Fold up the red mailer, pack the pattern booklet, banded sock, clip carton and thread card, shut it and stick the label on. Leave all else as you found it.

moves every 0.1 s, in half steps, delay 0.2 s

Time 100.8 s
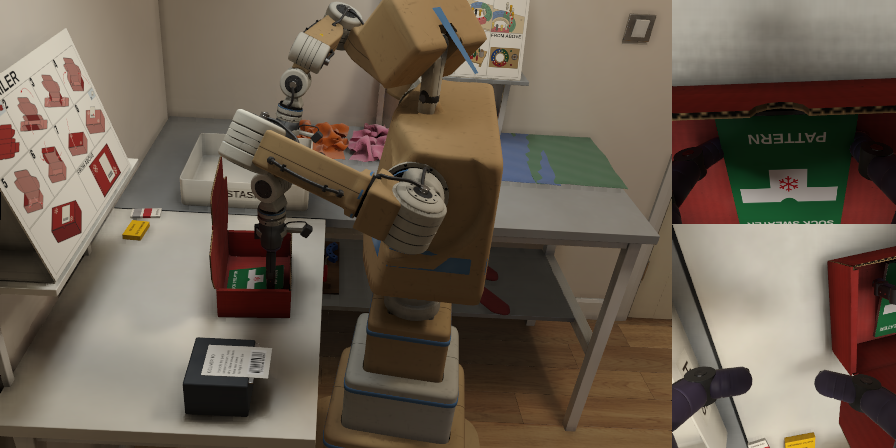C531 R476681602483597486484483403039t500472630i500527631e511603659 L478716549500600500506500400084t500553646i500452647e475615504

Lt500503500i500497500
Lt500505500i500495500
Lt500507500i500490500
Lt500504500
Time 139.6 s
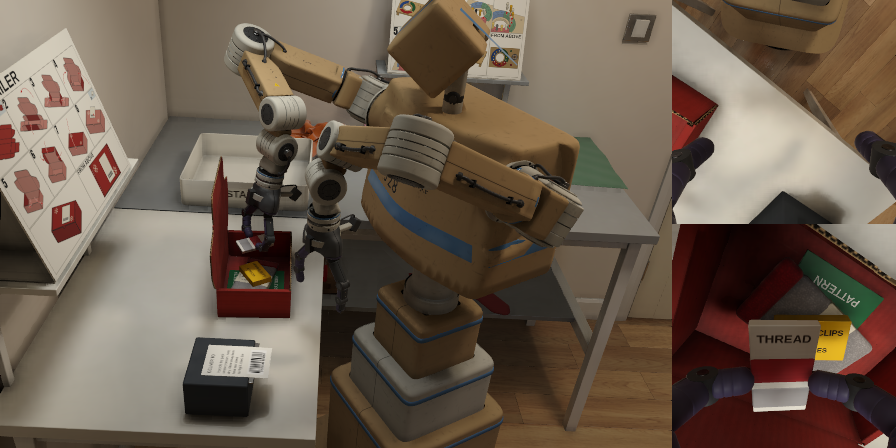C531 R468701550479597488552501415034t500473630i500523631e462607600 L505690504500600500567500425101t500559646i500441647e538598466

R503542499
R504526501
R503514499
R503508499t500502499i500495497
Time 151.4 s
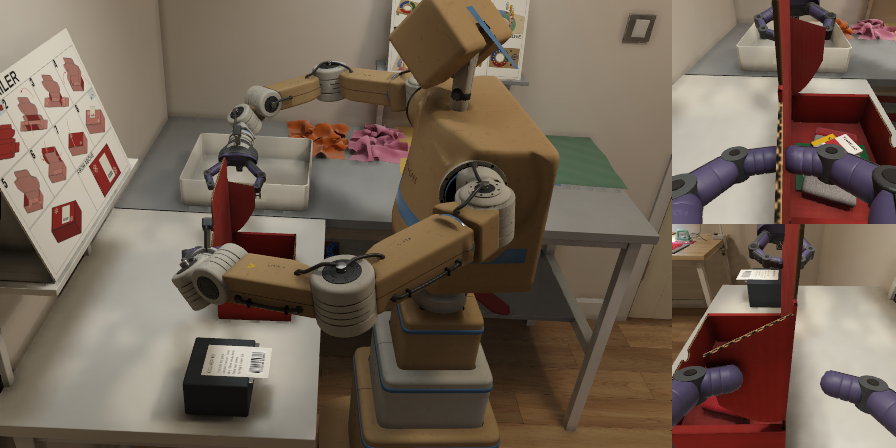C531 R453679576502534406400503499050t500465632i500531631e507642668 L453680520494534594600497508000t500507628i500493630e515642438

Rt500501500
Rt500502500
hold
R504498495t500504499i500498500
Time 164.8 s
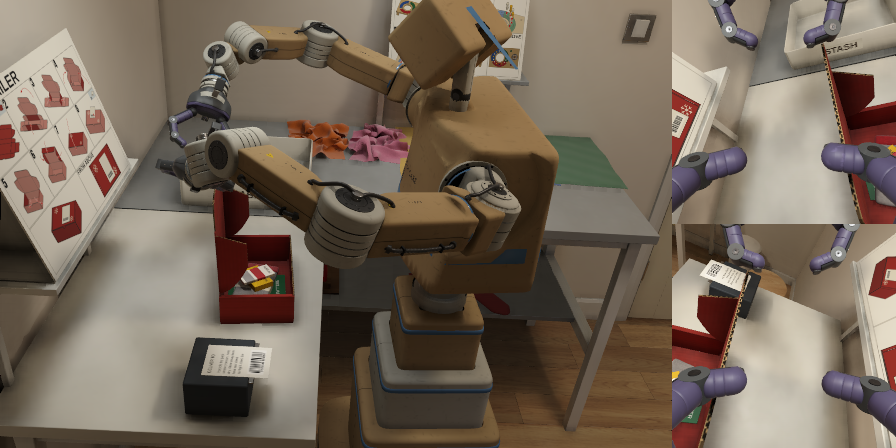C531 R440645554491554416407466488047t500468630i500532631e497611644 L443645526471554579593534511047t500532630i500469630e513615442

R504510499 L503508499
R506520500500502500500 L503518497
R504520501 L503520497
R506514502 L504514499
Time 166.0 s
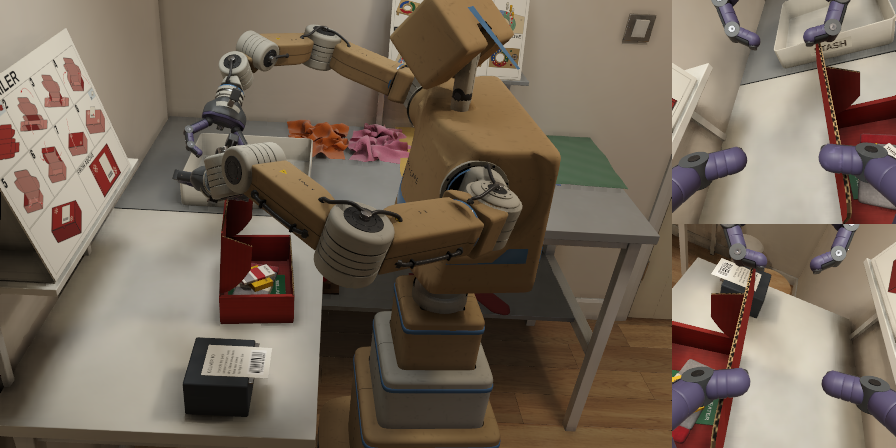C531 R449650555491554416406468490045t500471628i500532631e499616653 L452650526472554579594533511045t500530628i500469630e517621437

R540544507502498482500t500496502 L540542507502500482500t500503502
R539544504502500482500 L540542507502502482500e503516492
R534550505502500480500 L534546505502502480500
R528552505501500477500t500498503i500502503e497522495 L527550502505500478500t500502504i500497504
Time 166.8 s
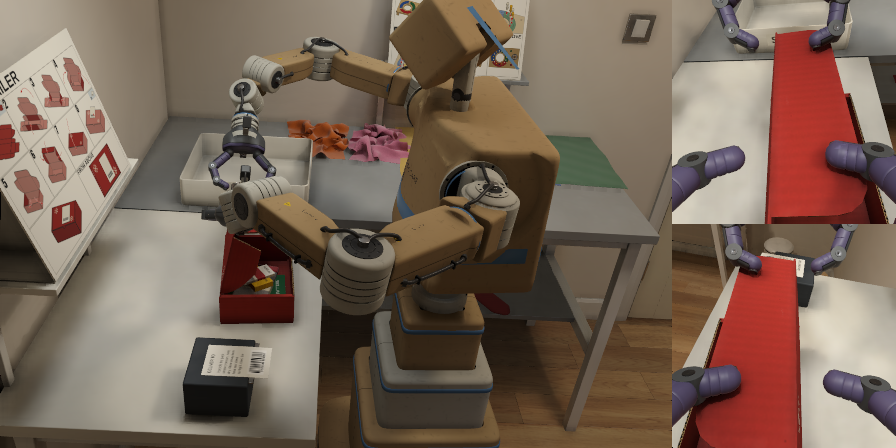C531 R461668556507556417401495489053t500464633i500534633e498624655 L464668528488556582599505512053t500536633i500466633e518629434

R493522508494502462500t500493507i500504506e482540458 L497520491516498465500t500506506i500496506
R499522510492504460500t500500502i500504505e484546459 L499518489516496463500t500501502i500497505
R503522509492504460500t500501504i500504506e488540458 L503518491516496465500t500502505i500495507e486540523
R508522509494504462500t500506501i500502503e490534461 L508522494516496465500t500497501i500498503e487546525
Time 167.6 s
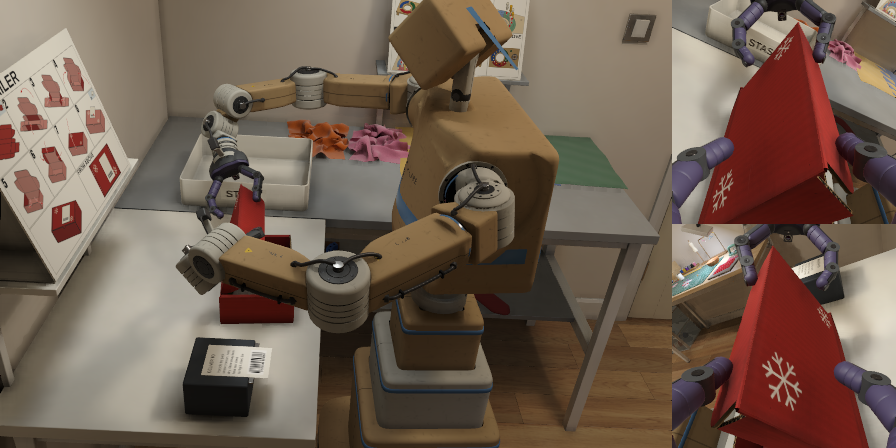C531 R460678559530534411414550490069t500458643i500543645e494643644 L464679524509534594586450510069t500543644i500457645e514647440

R525514502498500520500t500505499 L525508506498500518500t500496497e519524487
R530518504498500531500 L530514506494502530500t500498499
R532520504498500537500t500504500 L532518504493502535500
R530520504500498538500t500503501 L530518504492502537500
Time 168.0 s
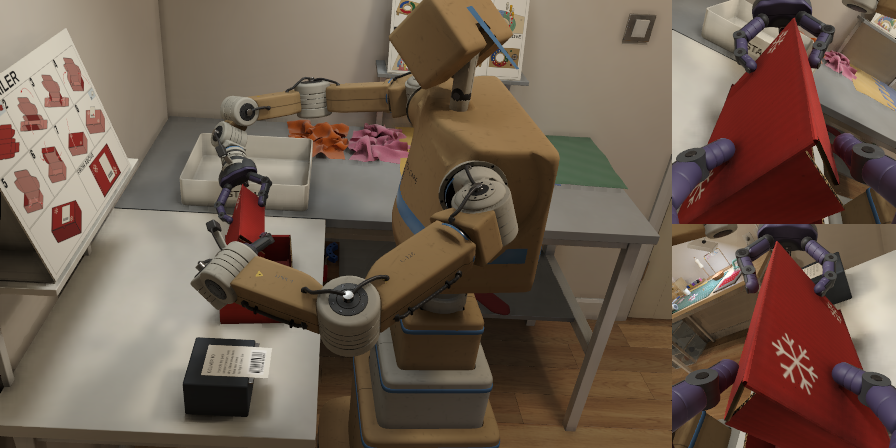C531 R465682560526532409411544490064t500461641i500542643e499650651 L468682525505532594589456511068t500542643i500458644e520653436

R528522505500498538500i500499500 L528520503492502537500i500502500
R526524504500498540500 L527520502491500535500
R524526504500500540500t500502501 L524522504491500535500
R522526503500500538500 L524524504490500537500
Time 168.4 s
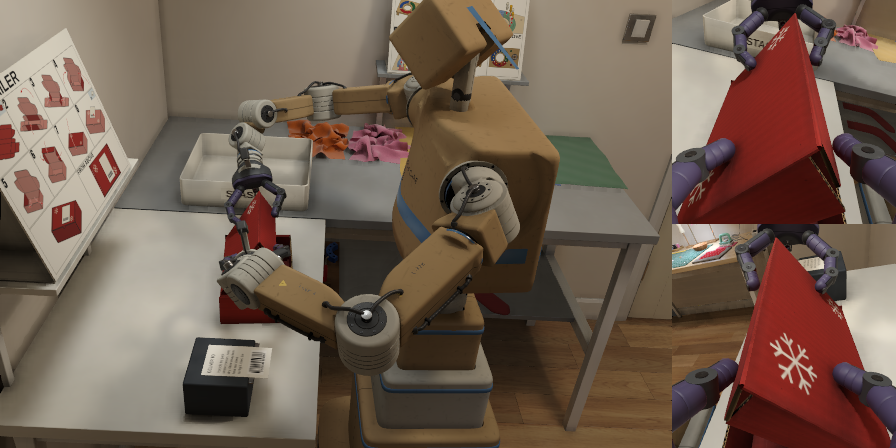C531 R470686560518538409402519489065t500460642i500542643e504654660 L474686526496538592598483511068t500542643i500458643e526656431

R520528502500500538500 L522526503492500537500
R518528502502502539500t500502500i500498500 L520526502493500535500
R518530502502502539500 L518528504491500535500
R516530501500502538500 L516528503491500535500
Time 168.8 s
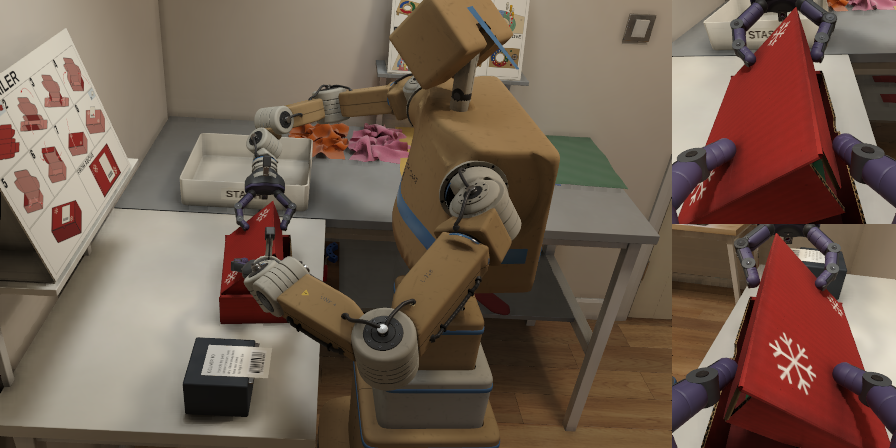C531 R474692561507542409401492488066t500460643i500542643e510658665 L478692526485542590599510512067t500542643i500458643e533659428

R512522502500500525500t500502500 L512520502492498523500
R508512503501500509500t500497503i500502503 L508512501t500504503i500497503
R508502503505502491500t500497504i500502504 L511504499499500489500i500497504
R512498502506502477500t500497503i500502504 L513498500500500475500i500497504
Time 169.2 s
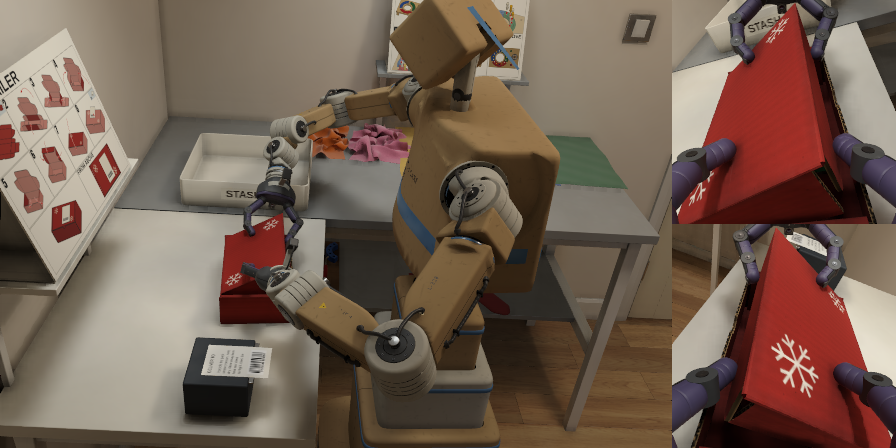C531 R477697561497543410405470489067t500459643i500543643e514661668 L480697527476543587595530511068t500543643i500458644e536661426

R512494502506500470500t500500502 L510494501500500468500
R510496501506500468500t500499500 L508496501502500469500
R506498500502500480500i500496501 L506498502502500480500
Rt500499499i500495500 L504498501i500503500
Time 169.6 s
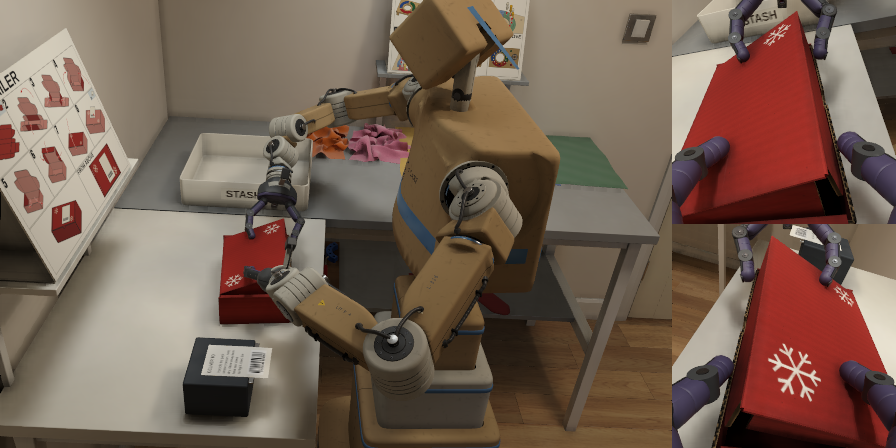C531 R478697562503546411402486489077t500455647i500549647e512659667 L482697527484546587598514511078t500546646i500452648e534660427

Ri500495500
Ri500494500
Li500503499
Ri500495500
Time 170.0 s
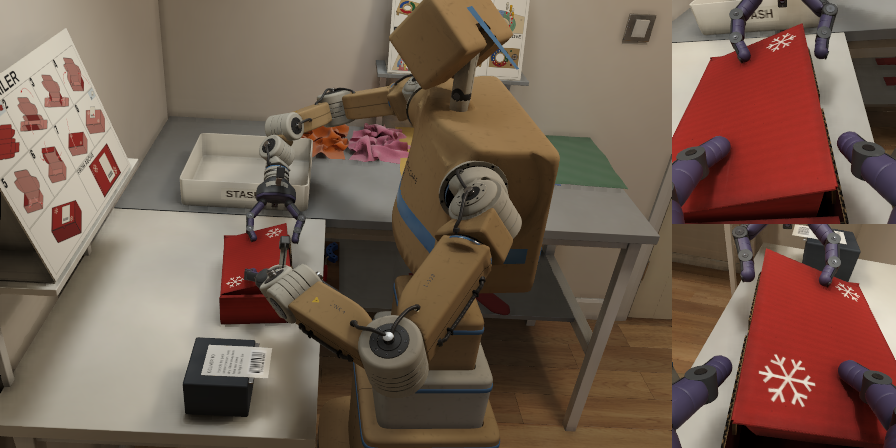C531 R479697562506546412401492489076t500454646i500547648e511659666 L483697527486546588599507511077t500546646i500453648e533660427

Ri500495499
hold
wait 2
R512502502502500488500 L510502501501500490500
R520506502503500478500 L518506502502500480500
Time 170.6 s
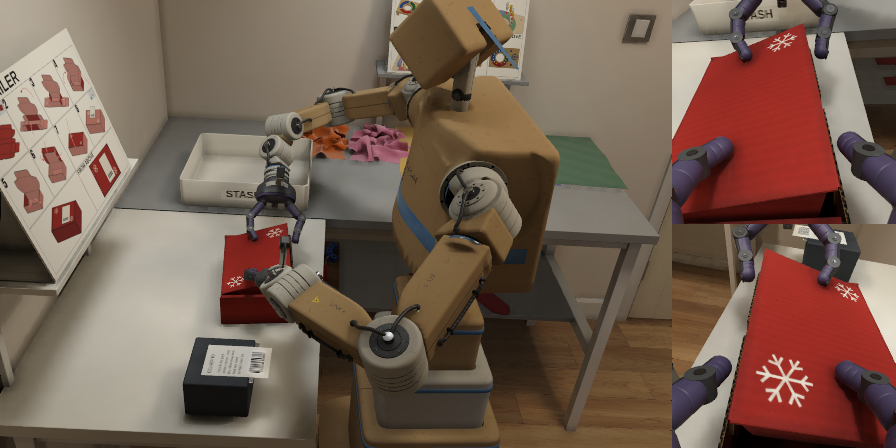C531 R479697562506546412401492489074t500454646i500545647e511659666 L483697527487546588599507511075t500546646i500455647e533660427

R518510502502500480500 L516510501502500482500i500500499
R510512501502500488500 L510512501500500487500i500500499
R506512500502498494500i500498500 L506510502500500494500i500499500e495498503
R504508499 L504508501
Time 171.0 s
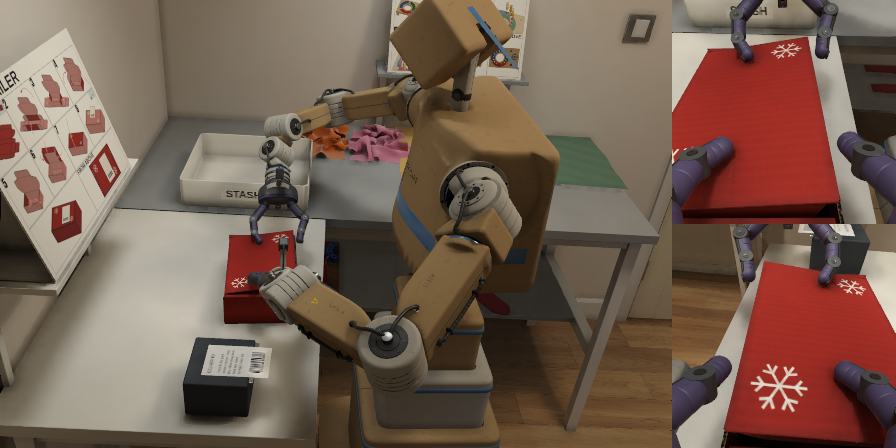C531 R482699562511547412401504489073t500454646i500544647e511660665 L485699527492547588599497511075t500547646i500455646e533660428

R502498501i500499500 L503498499
R502486501 L502486501
R502468501i500501500e494482504 L502468501
R502456501 L502456501
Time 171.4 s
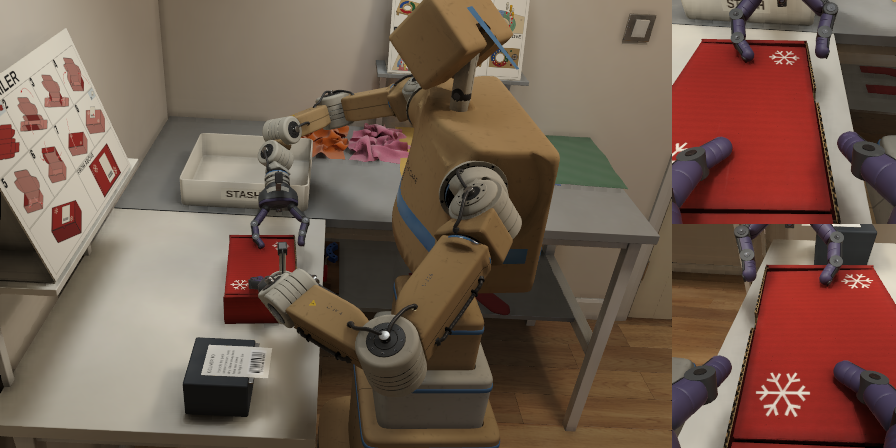C531 R482701562513547413401505488073t500454646i500543647e511660665 L486701527493547588599495511076t500547646i500454646e533660428

R502466501i500502500 L502468501
L502484501
hold
hold
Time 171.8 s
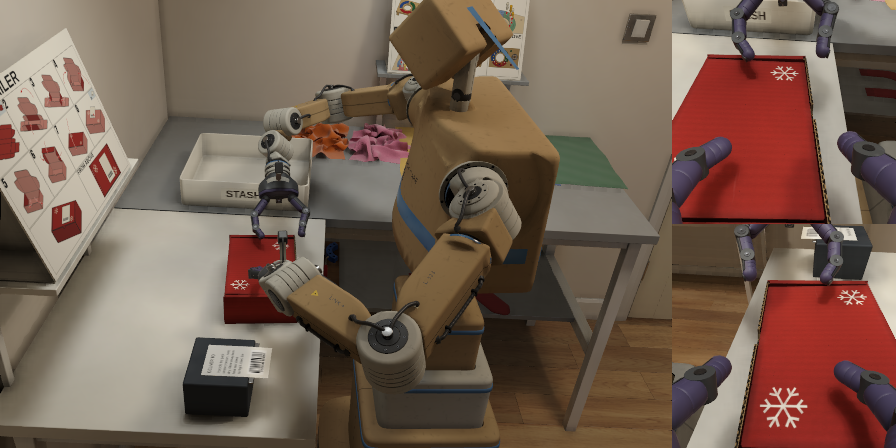C531 R482694562513547413401505489073t500454646i500544647e510657666 L485694527492547588599495512076t500547646i500454646e532657427

L502498501
Lt500504501i500496501
Lt500510502i500487502
Lt500520502i500479502
Lt500521500i500478500
Lt500516498i500484498
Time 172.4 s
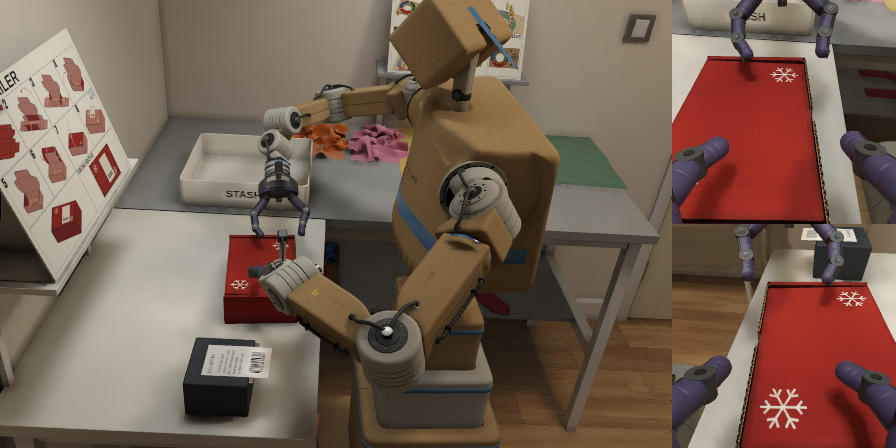C531 R482694562513547413401505488074t500454646i500545647e510657666 L485694527492547588599495511090t500554648i500447648e532657427

Lt500508498
Lt500505499
Lt500502499
R502494501 L503496497499500502500t500495500i500505500
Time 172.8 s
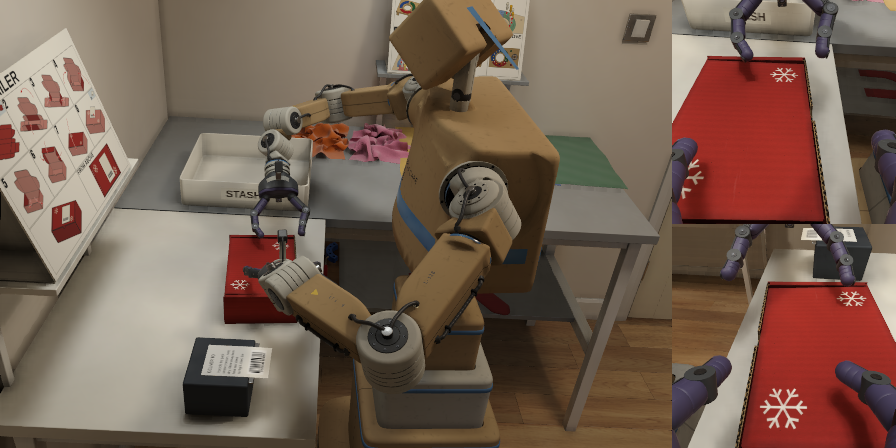C531 R482694562513547413401505488074t500454646i500545647e510657666 L486694527492547588599495511126t500572647i500428647e532657427

R502478501 L508492484499500508500t500488500i500512500
R500464500t500504496i500495495 L513488468499500516500t500488500
R489468501504502501500t500505495 L515486461499502521500t500490499i500511499
R476482503507502504500t500506493i500495493 L516484459499502523500t500493500i500511500
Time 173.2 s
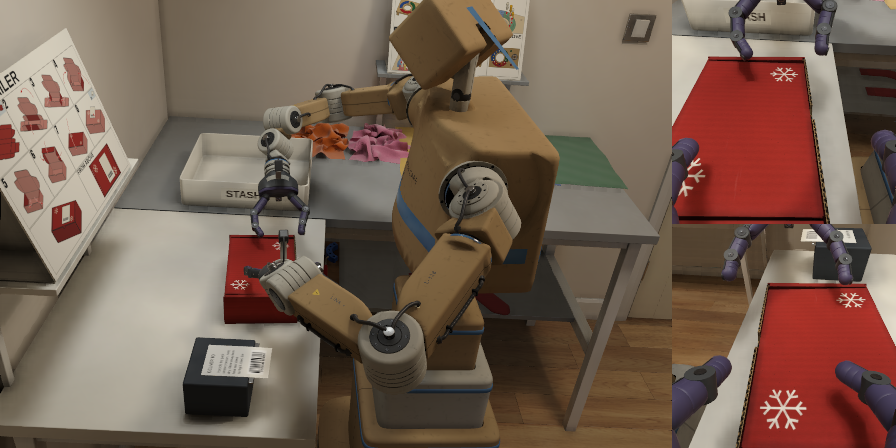C531 R482693562513547413401505488074t500454646i500545647e510656666 L486694526491547588599497511120t500569647i500432647e534657426

R467490504509504505500t500505493i500496493 L514484458499502523500t500495500i500511500
R467492504509504505500t500504494i500496493 L514486458497502522500t500495500i500512500
R470492503509502505500t500503496i500495493 L515486461497502522500t500494500i500511500
R469492505511502506500i500495494 L515486461499502523500t500493500i500512500
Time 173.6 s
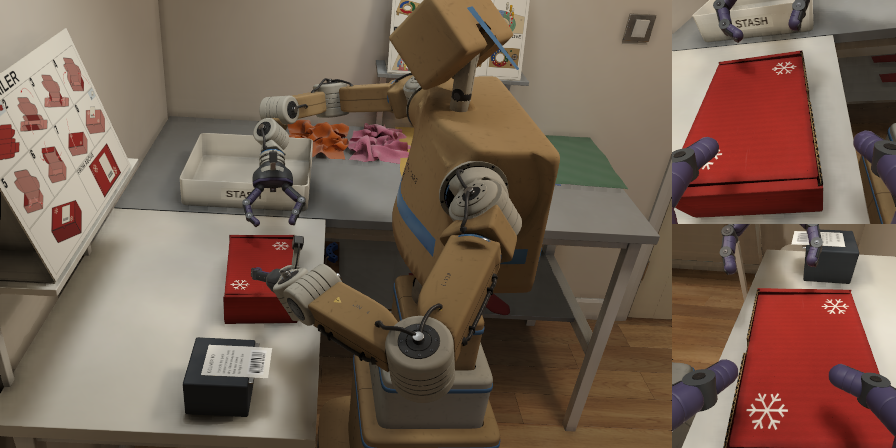C531 R477689563510551414401504490060t500461639i500538639e507653665 L488691517485546588599513510095t500558646i500446647e543653419

R469492505511504506500t500501499i500495496 L515486461499502523500t500492500i500512500
R469492505508504507500t500502498i500496498 L515486461499502521500t500492500i500512500
R469492505508502507500t500503496i500496499 L515484461497502522500t500492500i500512500
R469492505509502505500t500504496i500495500 L515486461497502522500t500492500i500512500
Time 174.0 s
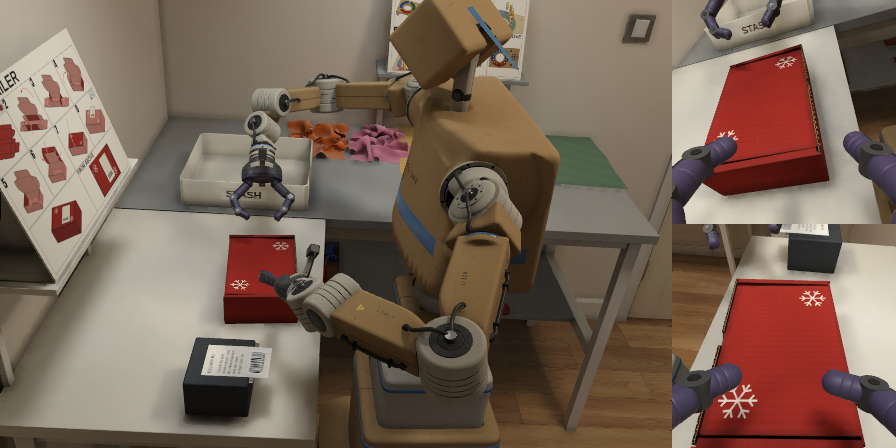C531 R469687563506557418400500493050t500464635i500531631e503648661 L491688507478544587595531509070t500548646i500462647e554647414

R467490504511504506500t500504497i500495499 L514486458499500523500t500491500i500512500
R471492505509504505500t500504499i500495500 L514488458499500523500t500489500i500506500
R484494503505502504500i500495500 L512492458499502523500t500488500i500505500
R495496503t500503500i500495500 L512496458499502523500t500488500
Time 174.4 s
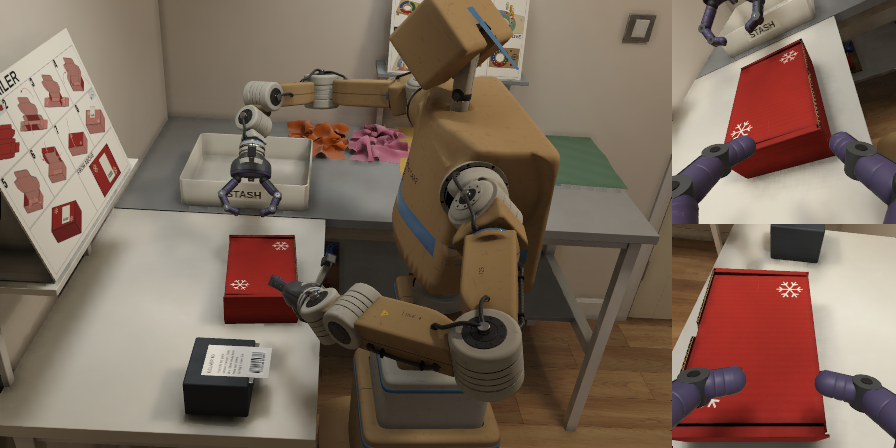C531 R463686564503562422400497494042t500468630i500527631e501645658 L493686499472542587589544508049t500539646i500474647e562642411

Rt500506500i500495500 L510498457499502521500t500498499i500505499
Ri500495500 L509500454498502520500t500491497i500516495
Rt500505500i500495500 L507502452497502522500t500497499i500504499
Rt500503500i500495500 L507506452499502523500t500488498i500512496
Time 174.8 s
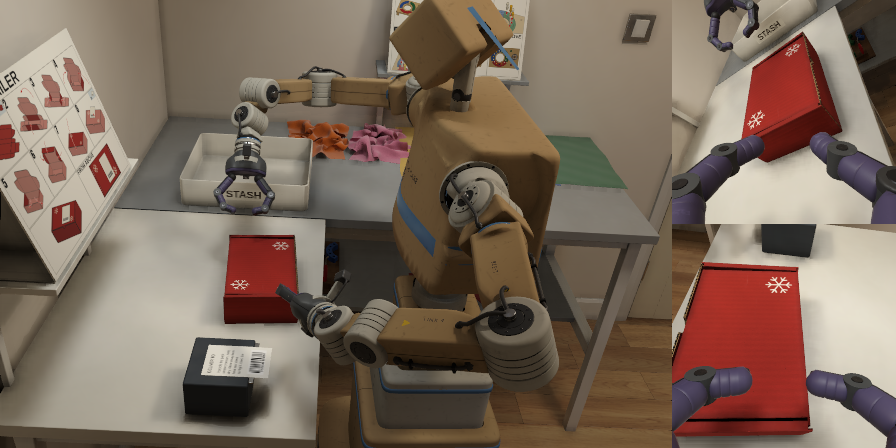C531 R460686564501564423400496495032t500473630i500521631e500643657 L495685490467538586581558506031t500527646i500479647e569635410

Rt500503500i500495500 L507508454499502523500t500499502i500492503
Rt500504500i500495500 L507506452499500523500i500492502
Rt500504500i500495500 L507506454499500523500
Rt500505500i500495500 L507506454499502523500
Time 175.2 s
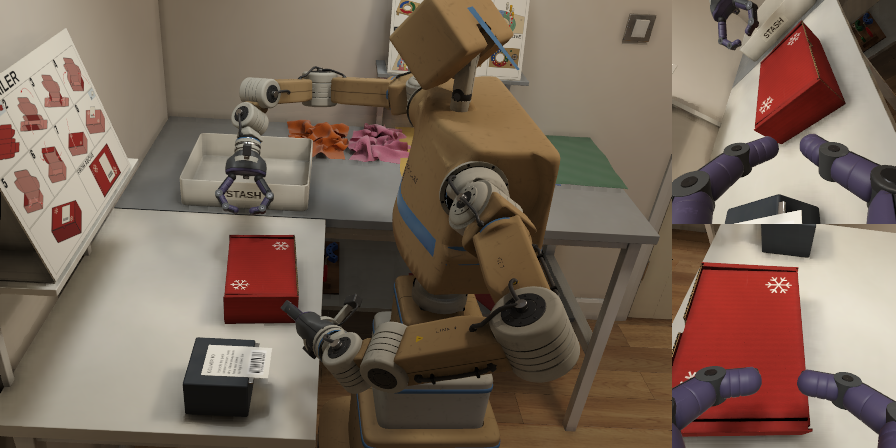C531 R460686564501564423400496495021t500478630i500516631e500643657 L496686480462533586571570504013t500519644i500489644e573631410

Rt500504500i500495500 L505508453498502520500
Rt500504500i500495500 L505508453497500522500
Rt500504500i500495500 L505506453499500523500
Rt500505500i500495500 L507508454499502523500
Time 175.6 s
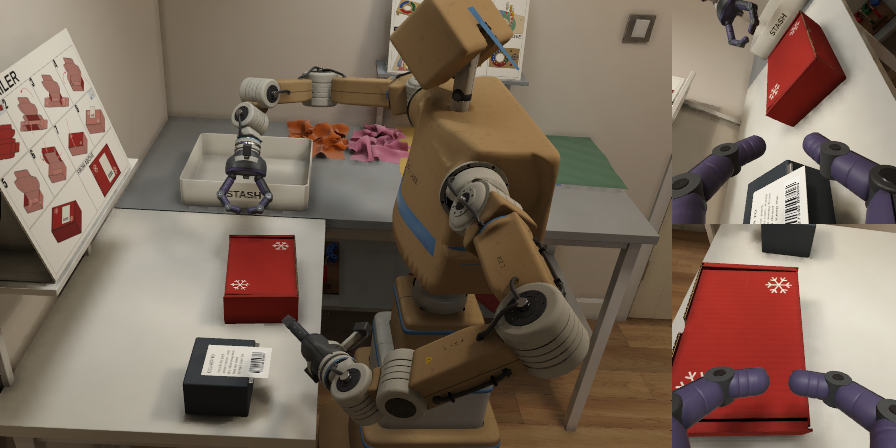C531 R460686564501564423400496495010t500483630i500510631e500643657 L497688469458528586559581503026t500522646i500479646e575630410

Rt500505500i500497500 L504512457499502521500
Rt500505500 L501518466498502520500
Rt500505500 L493528489499500516500
Rt500505500 L488534511499500510500
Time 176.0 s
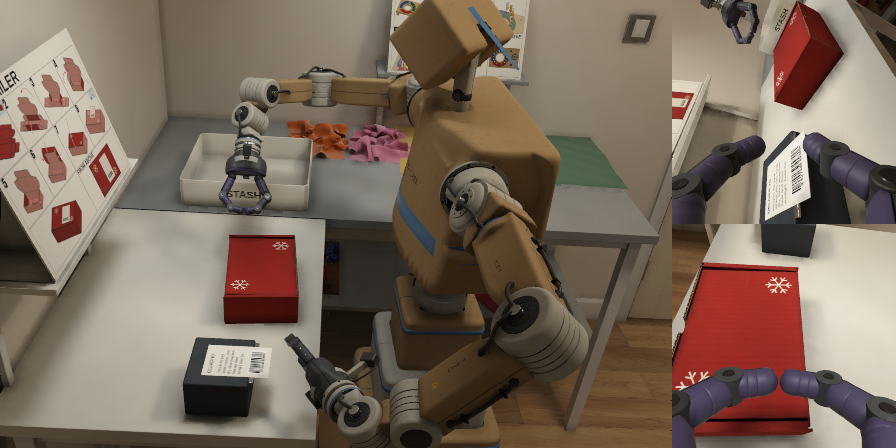C531 R460686564501564423400496495000t500489630i500505631e500643657 L497691459455522587545589501026t500522646i500479646e574632410

Rt500501499i500498499 L489530520
Rt500501498i500495497 L492520518499500502500
Rt500501498
L500502506
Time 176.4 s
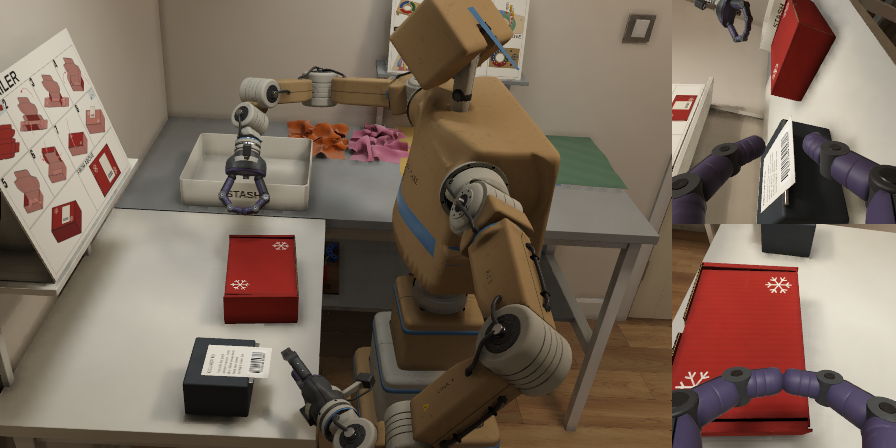C531 R460686564501564423400496495000t500492631i500506632e500643657 L495698459454518587538593500026t500522646i500479646e570640410

hold
hold
L502496501
hold
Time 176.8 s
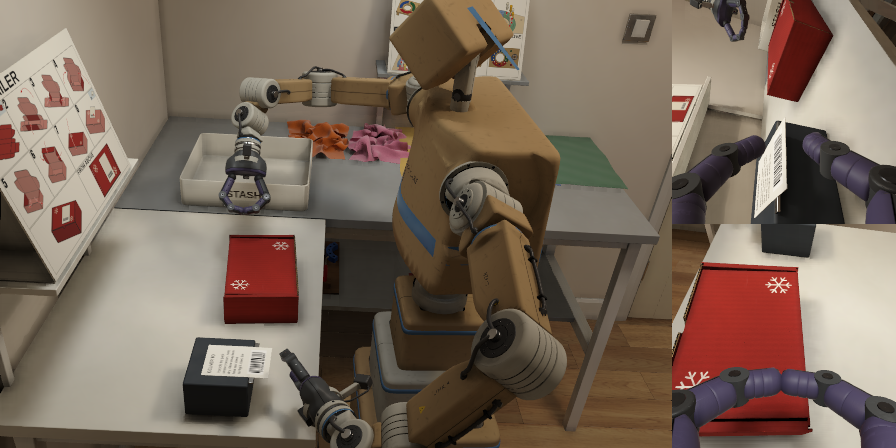C531 R460686564501564423400496495000t500491630i500504631e500643657 L495699460454518587537593500026t500522646i500479646e570640410

L502494501
hold
Ri500497498
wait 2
L486502504
Rt500501498 L469508505
Ri500498498 L464510507
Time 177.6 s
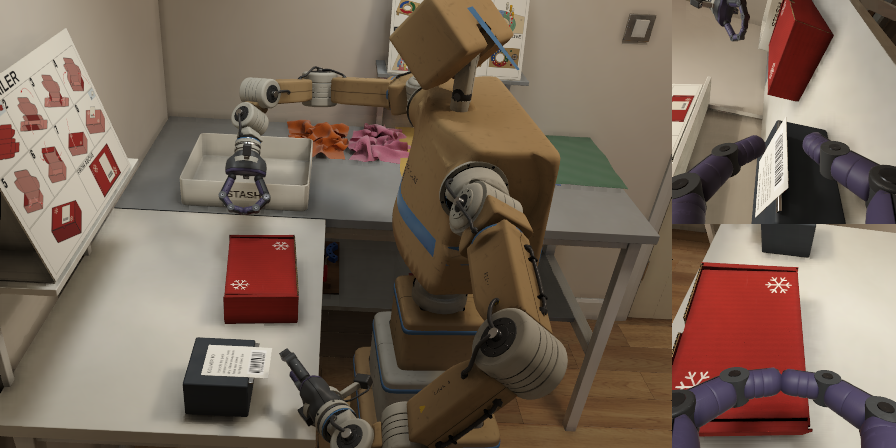C531 R460686564501564423400496495000t500491630i500504631e500643657 L494699460454518587538593500026t500522646i500479646e569641411

L465510510
Rt500501499 L474508517
L480504523
L487502521
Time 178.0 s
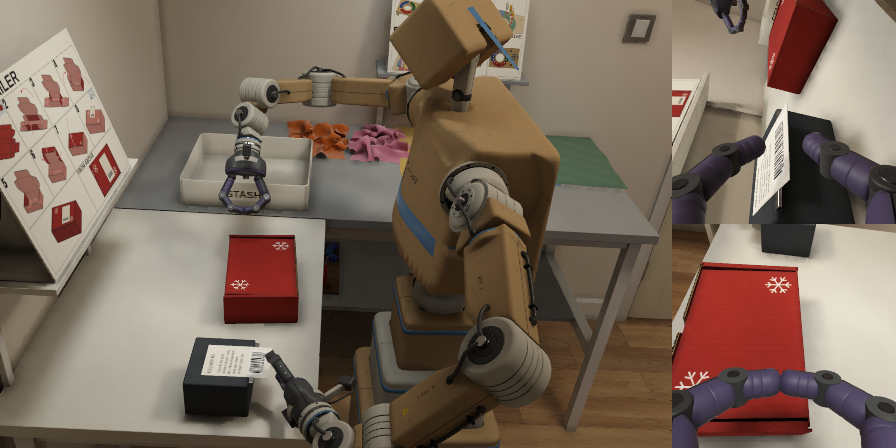C531 R460686564501564423400496495000t500491629i500504630e500643657 L488701461454518587537593500026t500522646i500479646e566645411

L492500516
L499498510
hold
hold
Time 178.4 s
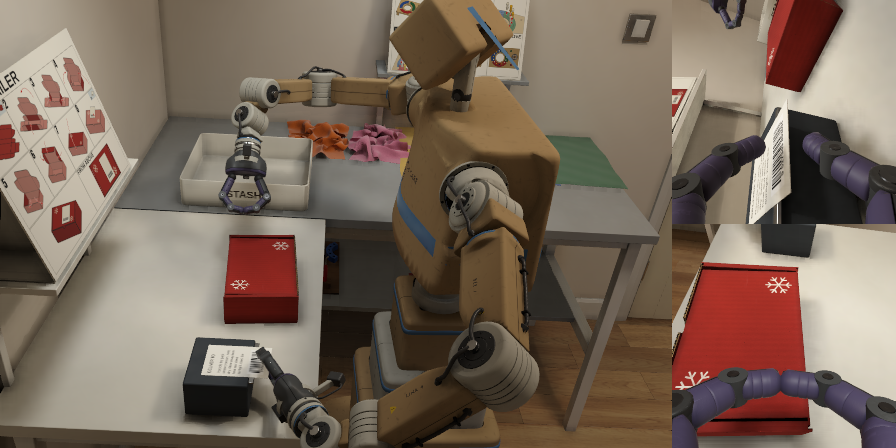C531 R460686564501564423400496495000t500491629i500504630e500643657 L484702465454518587537593500026t500522646i500479646e564648412

Lt500494500i500505500
hold
Lt500494500
Lt500494500i500505500
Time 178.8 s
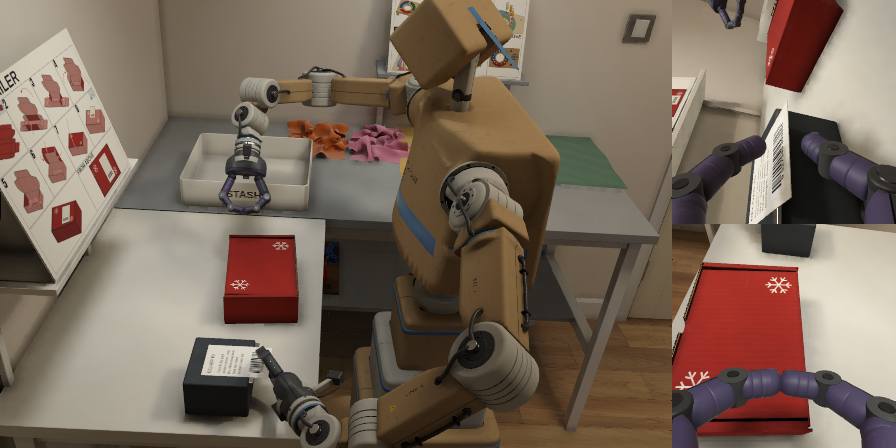C531 R460686564501564423400496495000t500491629i500504630e500643657 L484702465454518587537593500022t500519646i500481646e564648412

Lt500494500i500505500
Lt500494500
Lt500494500i500505500
Lt500494500i500505500
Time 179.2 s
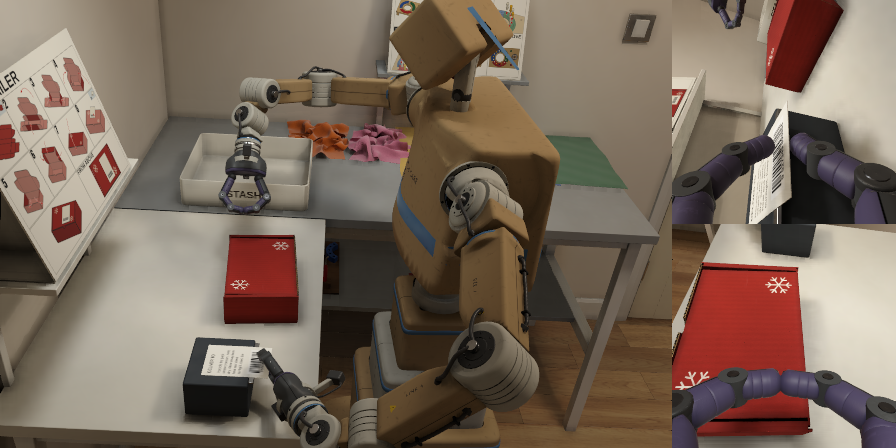C531 R460686564501564423400496495000t500491629i500504630e500643657 L484702465454518587537593500007t500511646i500487646e564648412

Li500505500
Li500505500
Lt500496498i500505498
Lt500490494i500513493
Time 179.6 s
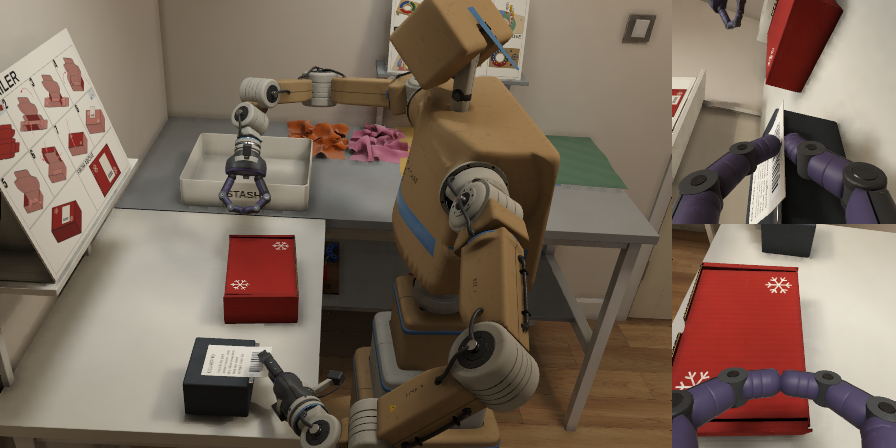C531 R460686564501564423400496495000t500491629i500504630e500643657 L484702465454518587537593500000t500506647i500490647e564648412

Lt500484491i500521488
Lt500484491i500523487
hold
L502498501t500486492
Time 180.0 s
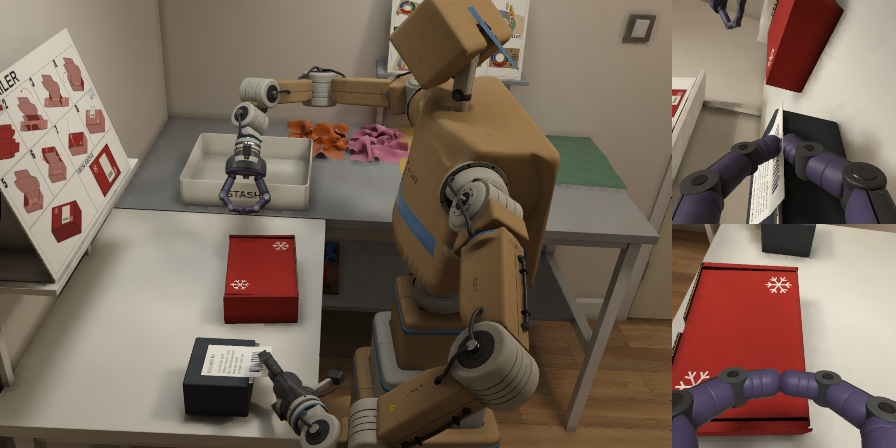C531 R460686565501564423400496495000t500491629i500504630e500643657 L484702465454518587537593500000t500504645i500492646e564648412

hold
L508496501
L515492501
L529490501
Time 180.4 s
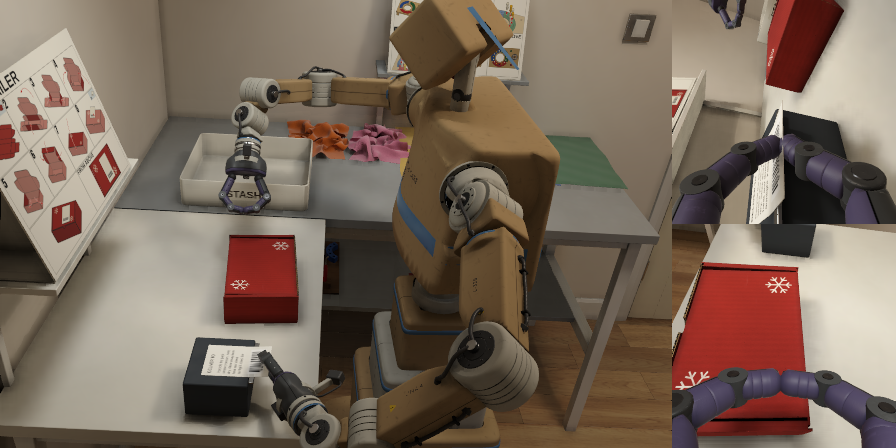C531 R460686564501564423400496495000t500491629i500504630e500643657 L484702465454518587537593500000t500504645i500492646e564648412

L544486500
L552482500
L558480502
L564478504
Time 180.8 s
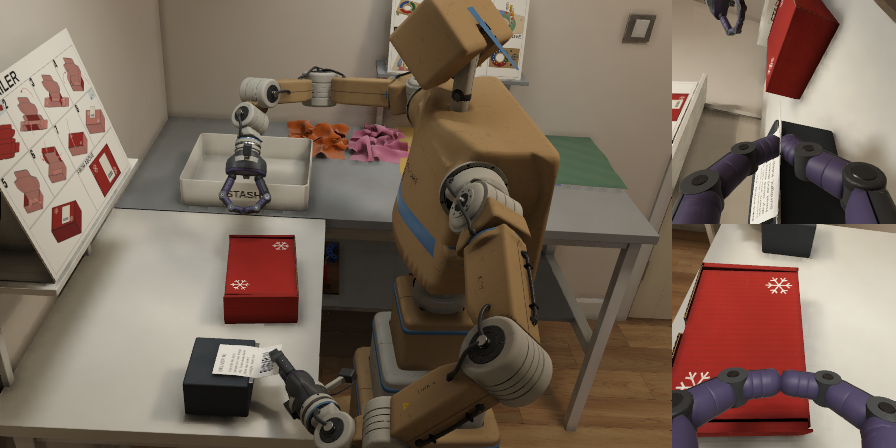C531 R461686564501564423400496495000t500491629i500504630e500643657 L492700465453519586538593500000t500503645i500492646e568643411

L566478503
L565476502
L554472507
L526448530e527460502
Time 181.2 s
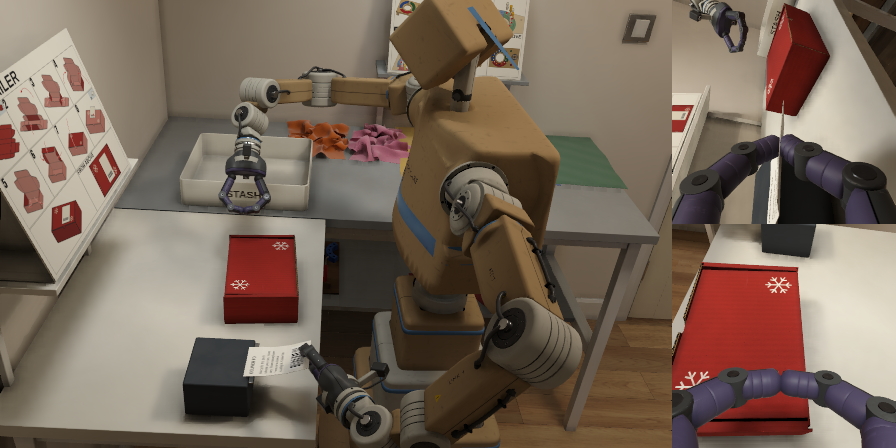C531 R460686564501564423400496495000t500491629i500504630e500643657 L505696465453519586538593500000t500503645i500492646e574633410

L496424556e524462504
L477418577500500500500
L473434588
L468456597500498500500
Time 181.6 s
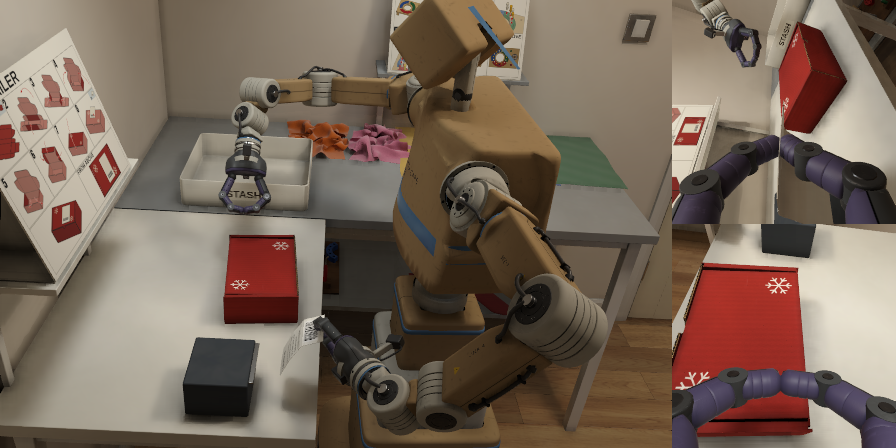C531 R460686564501564423400496495000t500491629i500504630e500643657 L506685473453519586537593500000t500503645i500492646e579626411

L468478605500496500500
L466490611502496501500
L466496609500496500500
L464498610500494500500
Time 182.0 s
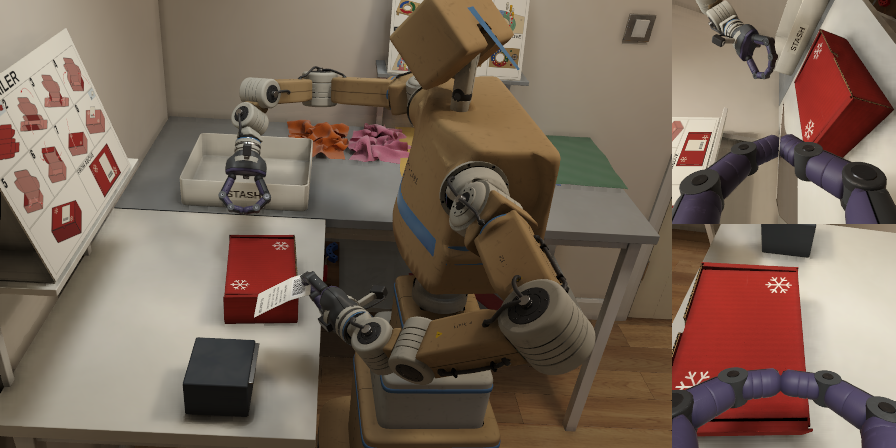C531 R460686564501564423400496495000t500491629i500504630e500643656 L498678496452518586538593502000t500503645i500492646e573632410

L464498608
L464498608498494499500
L463496612497494501500e401594552
L465496613500494500500e398586566
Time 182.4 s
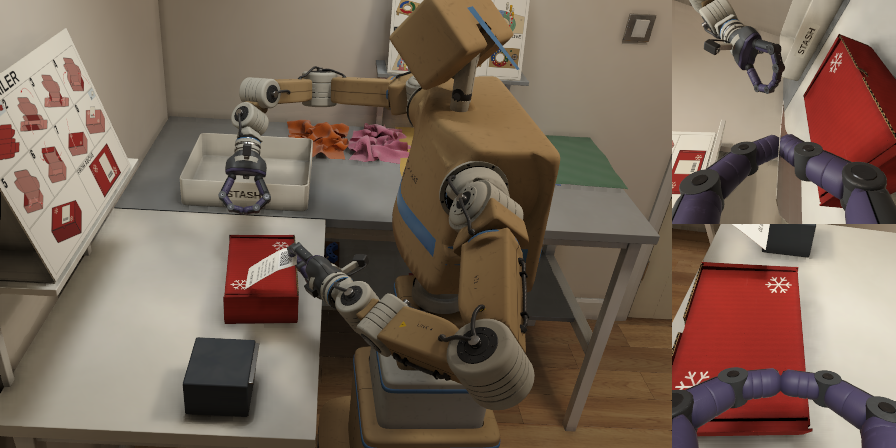C531 R460686564501564423400496495000t500491629i500504630e500643656 L492678516449518584538593503000t500503645i500492646e562647412

L466498611500494500500t500487493i500523487
L467502601
L473506588498496499500
L483516558
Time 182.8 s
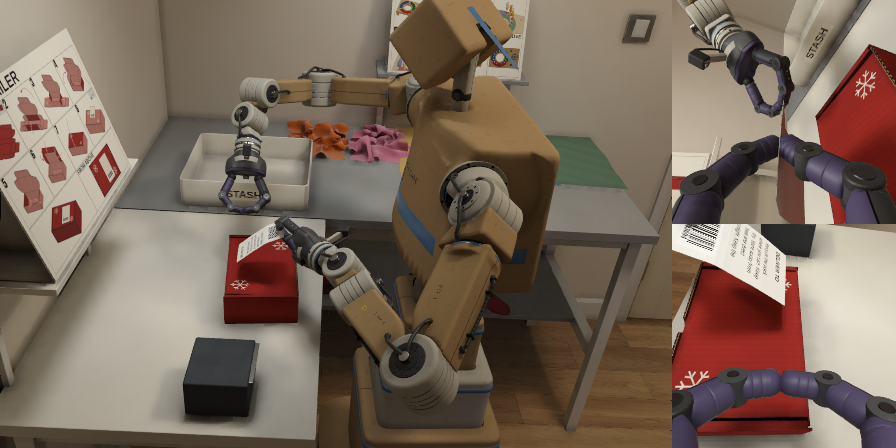C531 R460686565501564423400496495000t500491629i500504630e500643657 L484677539446518582537593504000t500503645i500492646e543665425

L493526529
L498520512
hold
L502500501
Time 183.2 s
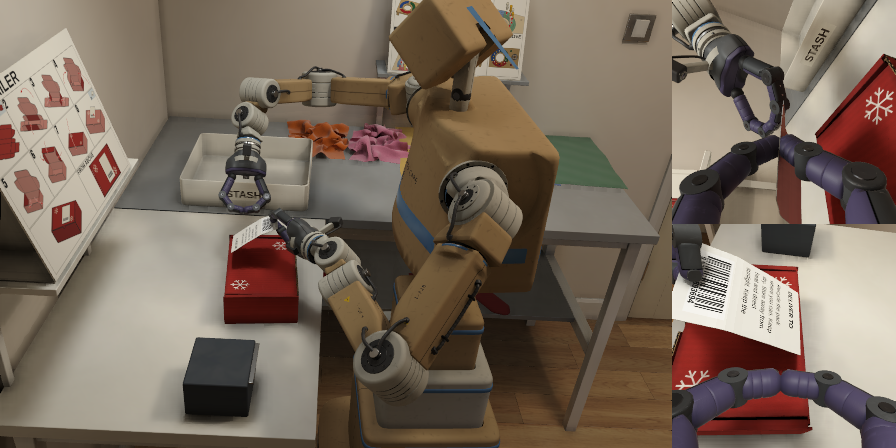C531 R460686565501564423400496495000t500491629i500504630e500643657 L480682549445519582537593504000t500503645i500492646e535675437

hold
R502498494
R504500461 L502510501
R505502428e477500448 L503524499
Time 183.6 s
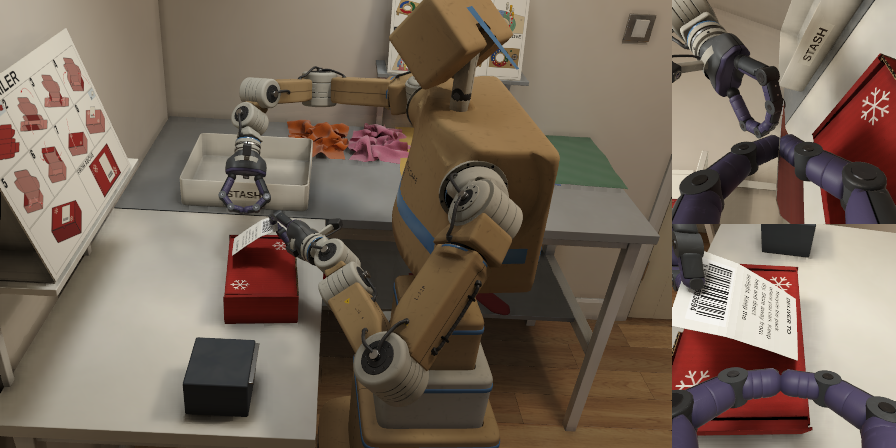C531 R460686564501564423400496495000t500491629i500504630e500643656 L480682549445519582537593504000t500503645i500492646e535675437

R507512414 L503532499501500498500
R507522422 L506530500501500496500
R507536452 L508526501501500496500
R506546477 L508522501501498496500
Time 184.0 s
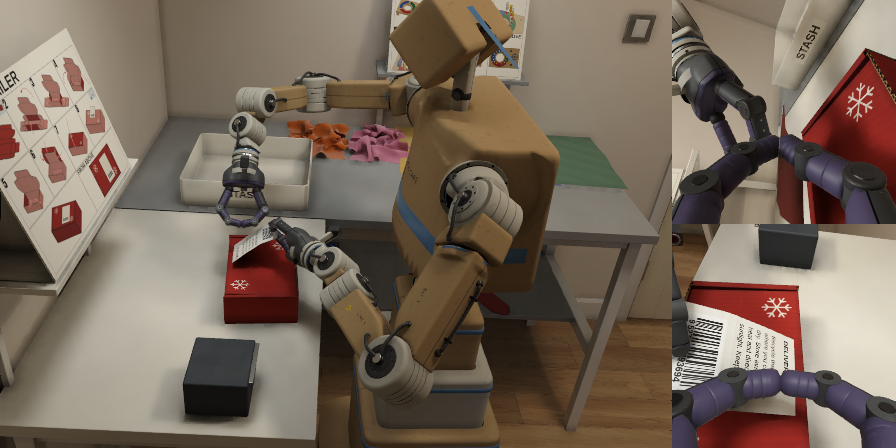C531 R461689549502564423400496495000t500491629i500504630e495645645 L481688549446519582539592504000t500503645i500492646e537678438

R503548497 L508516503499500496500
R502542501 L503512503499500496500
R501534503
R502528501 L502500501501500498500t500488494
